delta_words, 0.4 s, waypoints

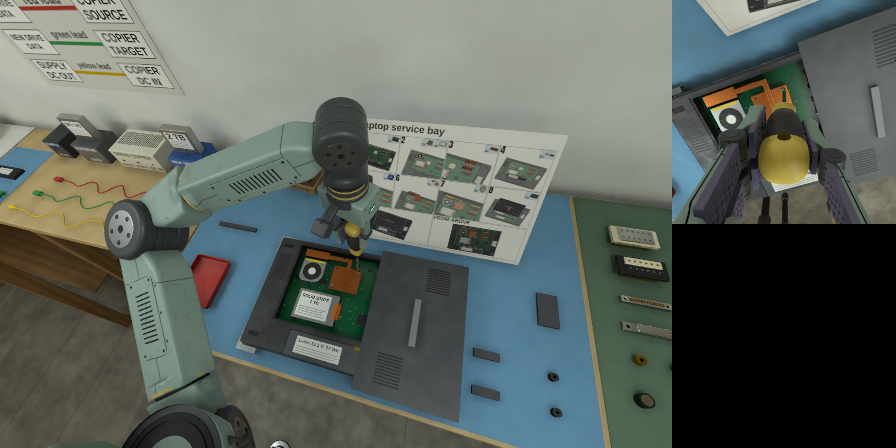R -24 498 298, 0 100 1, 81 0 -58, 31. Base. Camera 1562, -10 83 55, 99 12 0

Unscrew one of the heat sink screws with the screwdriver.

R down 6 cw 4 close 31 B499500500
